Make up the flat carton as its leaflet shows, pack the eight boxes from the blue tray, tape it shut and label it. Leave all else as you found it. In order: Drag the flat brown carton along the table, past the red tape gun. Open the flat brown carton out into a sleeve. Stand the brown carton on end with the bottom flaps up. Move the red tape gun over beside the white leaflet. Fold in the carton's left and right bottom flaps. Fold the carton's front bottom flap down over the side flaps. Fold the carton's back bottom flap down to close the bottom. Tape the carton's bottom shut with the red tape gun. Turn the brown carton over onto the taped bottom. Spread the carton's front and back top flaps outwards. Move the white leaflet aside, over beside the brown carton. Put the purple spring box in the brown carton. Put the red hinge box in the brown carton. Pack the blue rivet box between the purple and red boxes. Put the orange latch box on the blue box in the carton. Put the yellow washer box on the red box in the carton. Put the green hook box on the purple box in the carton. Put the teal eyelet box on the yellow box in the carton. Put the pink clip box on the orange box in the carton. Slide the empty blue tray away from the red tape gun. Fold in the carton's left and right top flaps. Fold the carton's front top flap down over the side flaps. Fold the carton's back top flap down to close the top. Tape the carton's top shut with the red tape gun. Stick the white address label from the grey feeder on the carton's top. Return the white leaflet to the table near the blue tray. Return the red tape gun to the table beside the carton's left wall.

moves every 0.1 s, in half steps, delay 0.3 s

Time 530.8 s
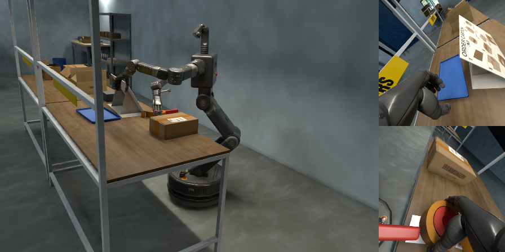C519 R452664807500600502518502402096t517486621i522605623m503603626r488602622l472604603e469608903 L390614776493600504584508447039t515480624i521425625m504426625r488425622l473423609e483577728

R499384510500506500500t497511502e478436511
R496386516500510500500e475414517
R493388519500516500500e477404523
R492392527500522500500t496510502m502484500e482398530
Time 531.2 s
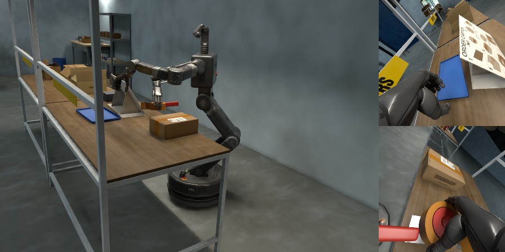C519 R452645808500600500516500401096t517485621i522604623m503603626r488602622l472604603e466600906 L390614776493600504584508447039t515480624i521425625m504426625r488425622l473423609e483577728

R489402535500526500500e491410539
R486426542500532500500e498432544
R483456548500536498500e502458545
R483480550500536498500t497509502
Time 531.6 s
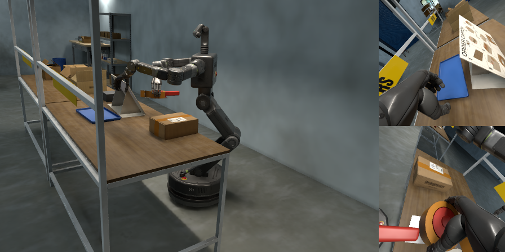C519 R450624812499600500505500400096t516486621i522604623m504603626r488602622l472604603e461583912 L390614776493600504584508447039t515480624i521425625m504426625r488425622l473423609e483577728

R483490550500536500500e505494539
R483494550500538500500
R483496550500538500500
R481496550502538500500
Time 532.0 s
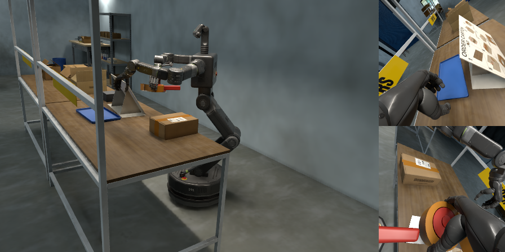C519 R446616821500600500480500402096t515485621i522604623m504603626r488602622l472604603e461572922 L390614776493600504584508447039t515480624i521425625m504426625r488425622l473423609e483577728

R481496550502536500500
R483496550500536500500
R483496548500538500500i498487503m501483501
R483494548500538500500
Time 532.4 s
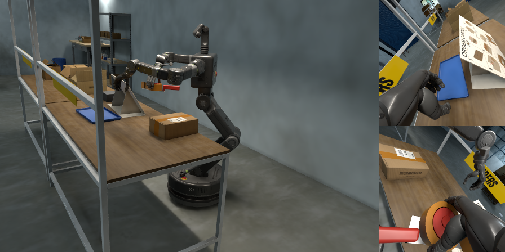C519 R442616831500600500455500411096t515485621i522604623m504603626r488602622l472604603e463571930 L390614776493600504584508447039t515480624i521425625m504426625r488425622l473423609e483577728

R483494548502536500500
R483494550502536500500
R483496550500538500500t498509502e509488521
R483496550500538500500e509490521
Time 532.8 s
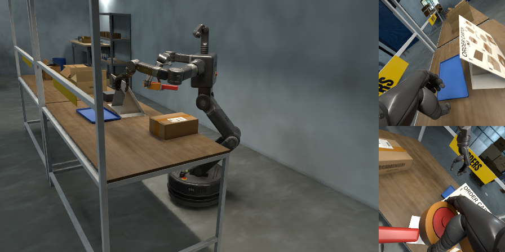C519 R438616841500600500434500425096t515485621i522604623m504603626r488602622l472604603e465570937 L390614776493600504584508447039t515480624i521425625m504426625r488425622l473423609e483577728

R483496546500536500500e508492517
R490496531500522500500e505496511
Re500498500
hold
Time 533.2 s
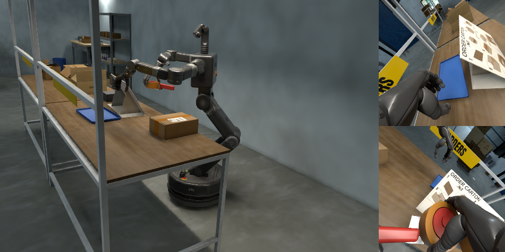C519 R434616850500600500416500445096t515485621i522603623m504602626r487602622l472604603e467569943 L390614776493600504584508447039t515480624i521425625m504426625r488425622l473423609e483577728

hold
hold
hold
hold
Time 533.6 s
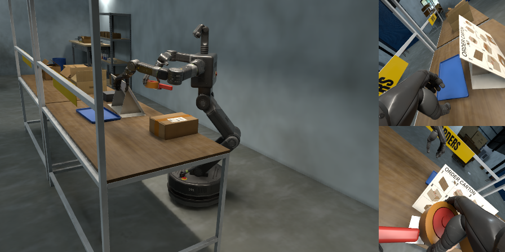C519 R433616853500600500413500451096t515485621i522603623m504602626r487602622l472604603e468569944 L390614776493600504584508447039t515480624i521425625m504426625r488425622l473423609e483577728

R504496503
hold
R504496503
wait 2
B500502503
B500509511
B501519522
B501529534
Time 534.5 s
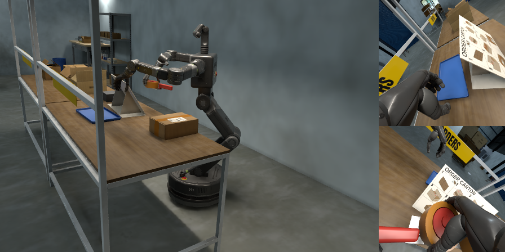C519 R433616853500600500413500451096t515485621i522603623m504602626r488602622l472604603e468568944 L390614776493600504584508447039t515480624i521425625m504426625r488425622l473423609e483577728

Rt499510502i498486503 B501538545
B501546554
B501550560
B501554565
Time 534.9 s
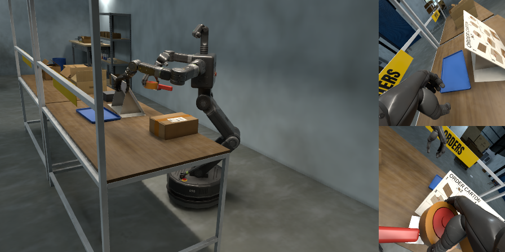C519 R432616841500600500416500445096t515485621i522603623m504602626r487602622l472604603e461568933 L393613762493600503587508452039t515480624i521425625m504426625r488425622l473423609e489577719

B501556567
B500555566
B500553564
B500549559
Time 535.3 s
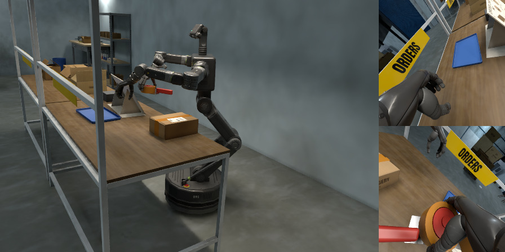C519 R431616801500600500427500432096t516485621i521603623m504602626r488602622l472604603e444568898 L407614716492600502594508468039t515480624i521425625m504426625r488425622l473423609e509577692

B501543551
B501536543
B501527533
B501517521
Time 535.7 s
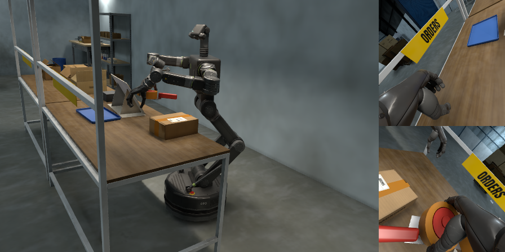C519 R440616760500600500441500419096t516485621i521603623m504602627r488602622l472604603e434568858 L432614672492600501599508487039t515480624i521425625m504426625r488425622l473423609e537577667

B501507509
hold
hold
Rt496510502i499486503
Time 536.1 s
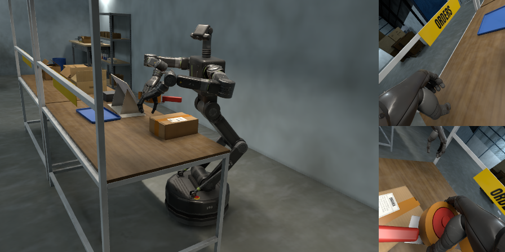C519 R447616738500600500450500413096t516485621i521603623m504602627r488602622l472604603e431568836 L449614650492600500600508497039t515480624i521425625m504426625r488425622l473423609e553577656

hold
hold
hold
hold
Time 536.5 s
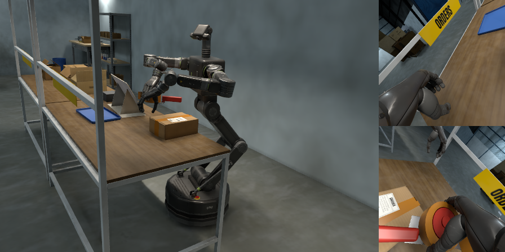C519 R447616739500600500450500413096t516485621i521603623m504602627r487602622l472604603e431569835 L448613651492600500600508497040t515480624i521425625m504426625r488425622l473423609e553577656

hold
hold
hold
R477512497500514500500
